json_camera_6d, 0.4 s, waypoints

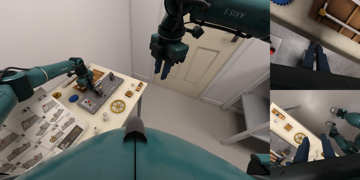R 94 -61 376, -1 65 76, 47 67 -57, 28. L -309 -13 729, 8 65 75, 23 -75 62, 8. Base. Head 0 50. Camera 592, 0 -64 -77
{"right": {"position": [0.094, -0.061, 0.376], "rotation": [0.883, -0.354, 0.308, 0.469, 0.674, -0.571], "gripper": 0.028}, "left": {"position": [-0.309, -0.013, 0.729], "rotation": [-0.970, -0.126, 0.210, 0.232, -0.748, 0.622], "gripper": 0.008}, "base": [0.000, 0.000, 0.000], "head": [0.001, 0.874]}

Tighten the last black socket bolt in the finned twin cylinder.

{"right": {"position": [0.093, -0.061, 0.376], "rotation": [0.883, -0.354, 0.308, 0.469, 0.673, -0.572], "gripper": 0.028}, "left": {"position": [-0.306, -0.014, 0.731], "rotation": [-0.360, -0.663, 0.656, 0.932, -0.282, 0.226], "gripper": 0.000}, "base": [0.000, 0.000, 0.000], "head": [0.002, 0.874]}
